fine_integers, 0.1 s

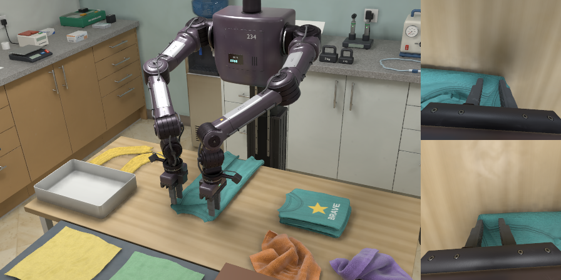R 574 -81 33, 0 0 -100, -100 0 0, 29. L 579 73 31, 0 0 -100, 100 -1 0, 30. Base. Camera 1690 683 985, -77 -42 -47, -46 89 -5
57362,-8111,3290,-22139,22248,47,2888,57882,7277,3141,22278,22104,19,2973,0,0,0

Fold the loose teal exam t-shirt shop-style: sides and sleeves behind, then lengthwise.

57364,-8142,2840,-22140,22247,48,2888,57848,7287,2790,22232,22155,15,2973,5,5,3
